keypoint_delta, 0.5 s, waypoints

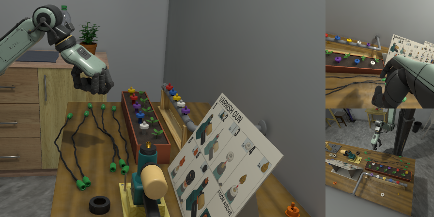R -198 366 1133, 0 98 22, 95 7 -29, 15, tips 22 32 128, 23 81 130, 8 53 90, -13 48 80. Base. Camera 564, 2 33 94, 100 -7 0

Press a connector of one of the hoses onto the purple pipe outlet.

R467562662482491517494491538t499499500i500500500m500499500r500500500 B500500500
